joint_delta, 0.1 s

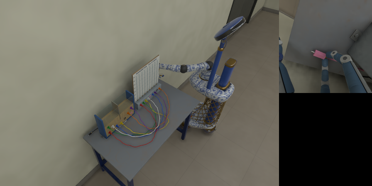R joints -66 79 -69 64 -101 -76 95, 537 398 14, 0 14 -99, 1 99 14, 74, tips 0 -113 126, 10 4 146, -10 4 146. Torso joints 568. Base. Camera -582 1884 1768, 47 -50 -72, -75 -66 -3

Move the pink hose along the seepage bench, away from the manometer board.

R501503501499500501500485t500500500i496498499m504498499 B500500500
